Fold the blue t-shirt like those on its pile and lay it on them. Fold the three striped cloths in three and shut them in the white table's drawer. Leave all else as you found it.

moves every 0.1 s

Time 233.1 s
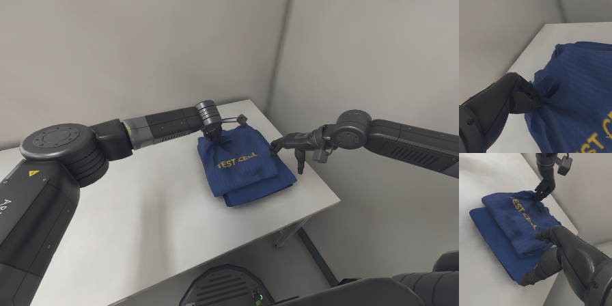C548 R548611339500600500427500568096t515490624i521599626m504604625r487604621l472602603e628553276 L487620374500600500503500400000t515455624i522444627m502447625r487450622l472448610e426559299 E488545

Lt501522500i499484499m501481500r499477500l500479500
Lt500526500i498484498m502484500r501485499l501487499
Lt499515500i499491499l501493499
Lt499505500i500498500m501498500l501496499
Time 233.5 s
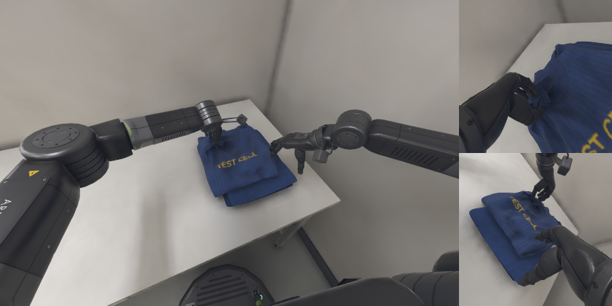C548 R548611339500600500427500568096t515490624i521599626m504604625r487604621l472602603e628553276 L487620374500600500503500400038t515479624i521427625m504427625r488428622l472428610e426559299 E488545

Lr500499500
Lt500499500
Lt500499500
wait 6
L500499498502500500500
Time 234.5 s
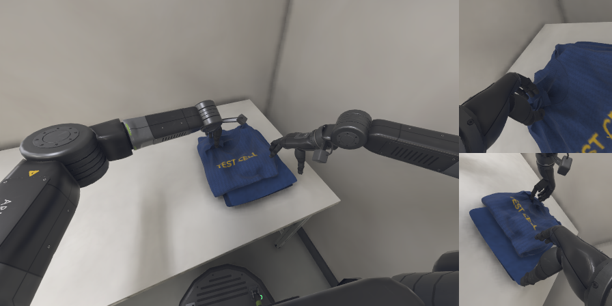C548 R548611339500600500427500568096t515490624i521599626m504604625r487604621l472602603e628553276 L487620374500600500503500400037t515479624i521427626m504427625r488427622l472425609e426559299 E488545

L501499496505499500500
L501500494508498500500e496498500
L501500493510497501500
L502499493511497501500
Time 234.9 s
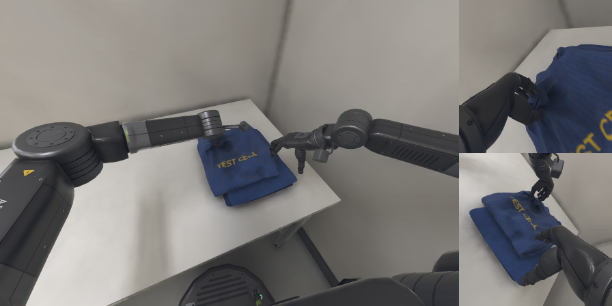C548 R548610339500600500427500568096t515490624i521599626m504604625r487604621l472602603e628553276 L488619372499599513506513401037t515479624i521428626m504427625r488427622l472425609e424559299 E488545

L503500492511497501500
L502501492511496501500
L502501493511497500500
L501503496510498500500
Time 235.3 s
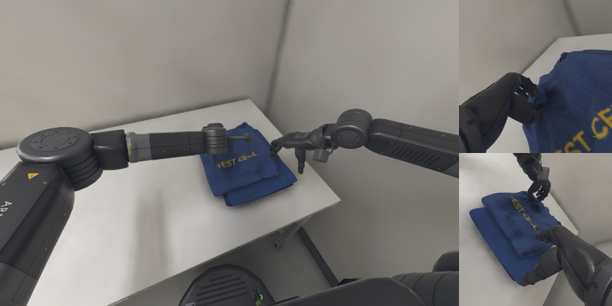C548 R548610339500600500427500568096t515490624i521599626m504604625r487604621l472602603e628553276 L489620370497596529511529405037t515479624i521428626m504427625r488427622l472425609e423561298 E488545

L499506498508499501500
L499506501507500501500
L498505504506500501500e503503500
L496502508504500500500
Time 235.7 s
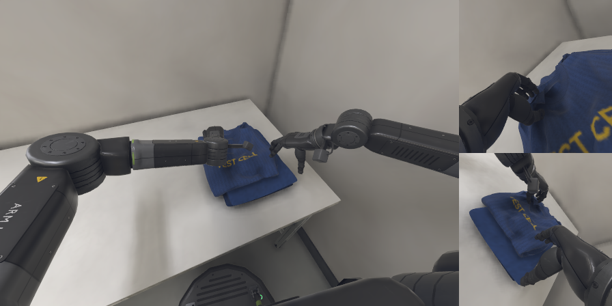C548 R548610339500600500427500568096t515490624i521599626m504604625r487604621l472602603e628553276 L489623372495592538511538408037t515479624i521428626m504427625r488427622l472425609e424564298 E488545

L494499510503501500500
L493499510502501500500
L494499510502501500500
L495499510502501500500
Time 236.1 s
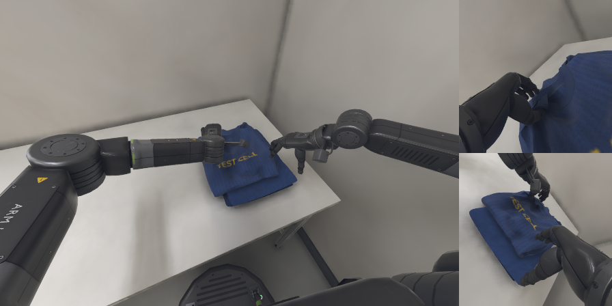C548 R548611339500600500427500568096t515490624i521599626m504604625r487604621l472602603e628553276 L486623377496591541509541409037t515479624i521428626m504427625r488427622l472425609e424565298 E488545

L494499510502501500500
L494498510503501500500
L494498510503501500500
L494499510502501500500
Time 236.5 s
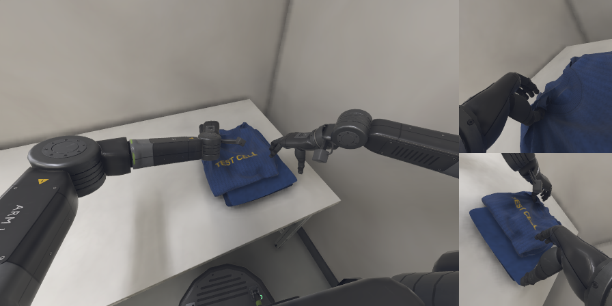C548 R548610339500600500427500568096t515490624i521599626m504604625r487604621l472602603e628553276 L484623382496590544508544410037t515479624i521428626m504427625r488427622l472425609e423566298 E488545

L494499510502501500500e502498501
L494499510502501500500
L495498510502501500500
L494498510502501500500
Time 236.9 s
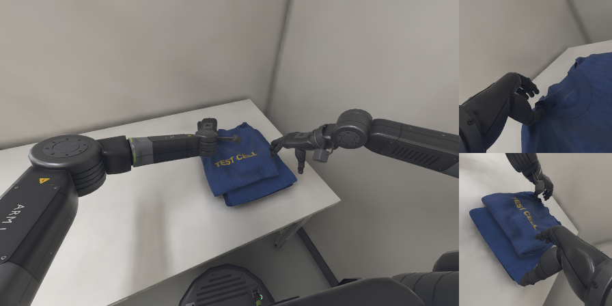C548 R548610339500600500427500568096t515490624i521599626m504604625r487604621l472602603e628553276 L482623386497589546507546411037t515479624i521428626m504427625r488427622l472425609e424565298 E488545

L494499510502501500500
L494499510502501500500
L495499510501502500500
L494500510501502500500
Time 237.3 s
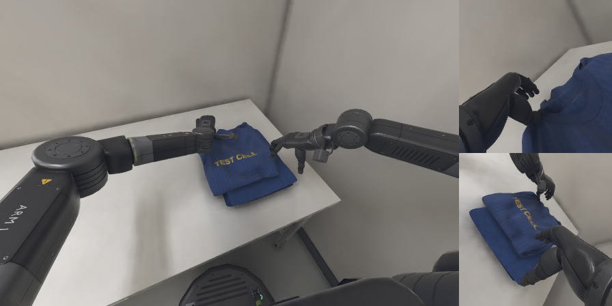C548 R548610339500600500427500568096t515490624i521599626m504604625r487604621l472602603e628553276 L480623391498588547504547412037t515479624i521428626m504427625r488427622l472425609e424566298 E488545

L494500510
L494500510501501500500
L494499510501501500500
L494499510501501500500e504499500
